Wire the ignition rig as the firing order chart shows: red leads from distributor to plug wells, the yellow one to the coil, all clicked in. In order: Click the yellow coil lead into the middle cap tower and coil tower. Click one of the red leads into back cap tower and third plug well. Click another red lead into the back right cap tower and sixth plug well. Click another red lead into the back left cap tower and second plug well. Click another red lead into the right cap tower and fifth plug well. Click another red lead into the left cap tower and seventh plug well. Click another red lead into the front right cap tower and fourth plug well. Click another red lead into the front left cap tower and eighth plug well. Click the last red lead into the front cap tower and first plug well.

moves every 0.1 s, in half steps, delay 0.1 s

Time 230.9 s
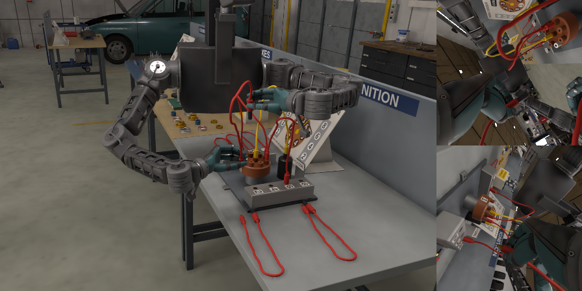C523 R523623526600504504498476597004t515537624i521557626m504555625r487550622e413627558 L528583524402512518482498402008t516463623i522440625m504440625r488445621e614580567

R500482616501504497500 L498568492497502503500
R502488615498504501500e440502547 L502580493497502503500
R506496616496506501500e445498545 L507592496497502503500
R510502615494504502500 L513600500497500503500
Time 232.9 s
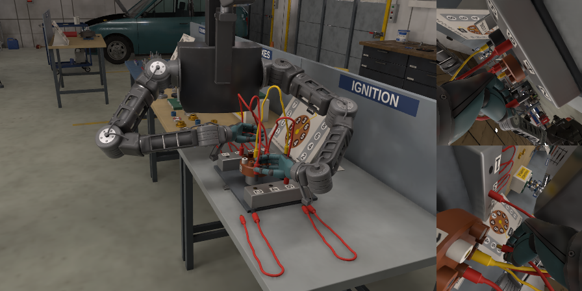C523 R543629578599514494506500600002t515539624i521558626m505554624r487550621e407630564 L537638530402508519481494402008t516464623i522440625m504440625r488444622e615602572

hold
hold
hold
hold
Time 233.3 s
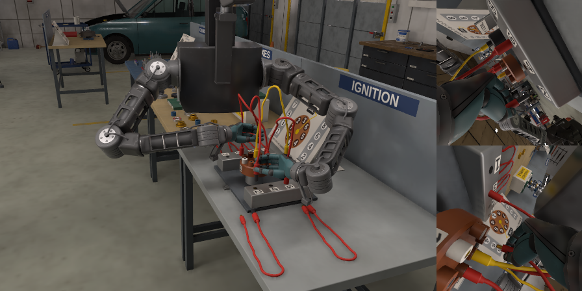C523 R543629578599514494506500600002t515539623i521558626m505554624r487550621e407630564 L537638530402508519481494402008t516464623i522440625m504440625r488444622e615602572

hold
hold
hold
hold
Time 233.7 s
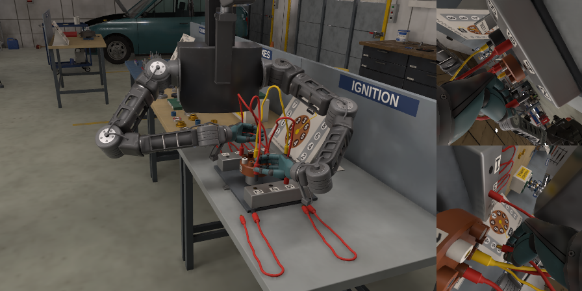C523 R543629578599514494506500600002t514539623i521558626m505554624r487550621e407630564 L537638530402508519481494402008t516464623i522440625m504440625r488444622e615602572

Rt502514495i500487495m500498499
Rt502515495i499486495
Rt502514495i499487495
Rt501505498i499494498
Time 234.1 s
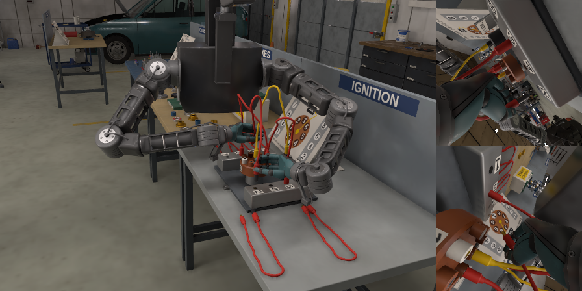C523 R543629578599514494506500600000t514544622i520553625m504553624r487550621e407630564 L537638530402508519481494402008t516464623i522440625m504440625r488444622e615602572

Rt502507497i500493497
Rt502510496i500491497m500498499
Rt502512495i499490496m500497499
Rt503514494i499489496
